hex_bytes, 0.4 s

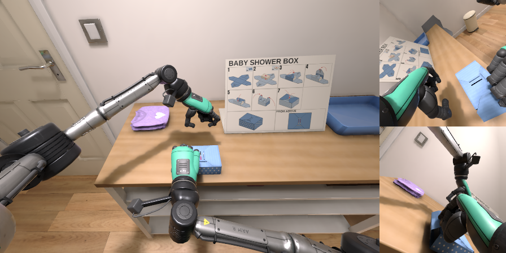R -45 401 305, -1 74 68, 0 -68 74, 0, tips 21 44 80, 17 49 125, 6 43 74, -10 40 66, -22 39 60. L 26 371 411, 1 100 0, -100 1 1, 29, tips 16 -17 107, 16 -77 108, 6 -44 74, -10 -40 66, -21 -39 60. Base. Camera 470, -3 66 75, 100 4 0

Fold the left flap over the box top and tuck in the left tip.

6C97F9811800800800FFF8008008008047E27F2800800800800800800800800800800800800800800800B48800800800800800800800800800800800800800800800800800800
